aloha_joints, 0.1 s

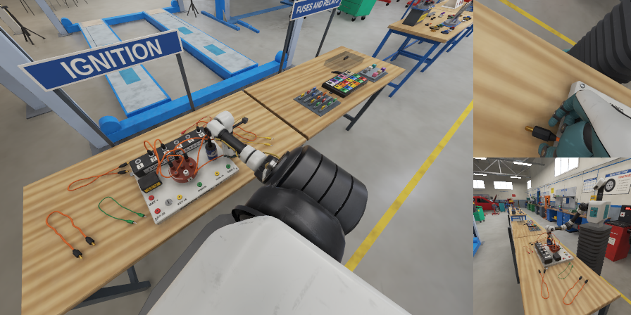R joints 12 29 82 32 -106 -156, 382 -458 38, 37 -22 -90, -81 40 -43, 16, tips 15 25 124, 15 68 125, 7 44 74, -10 40 66, -22 39 60. Torso joints 445. Base. Head -52 55. Camera 36 -62 736, 35 -45 -82, -79 -61 0
[0.218, 0.513, 1.428, 0.557, -1.855, -2.726, 0.17, 0.015, 0.025, 0.124, 0.015, 0.068, 0.125, 0.007, 0.044, 0.074, -0.010, 0.040, 0.066, -0.022, 0.039, 0.060, 0.445, 0.000, 0.000, 0.000, -0.913, 0.961]

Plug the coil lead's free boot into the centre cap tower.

[0.238, 0.495, 1.370, 0.528, -1.821, -2.754, 0.17, 0.015, 0.024, 0.124, 0.015, 0.069, 0.125, 0.006, 0.044, 0.074, -0.010, 0.040, 0.066, -0.021, 0.039, 0.060, 0.445, 0.000, 0.000, 0.000, -0.912, 0.961]
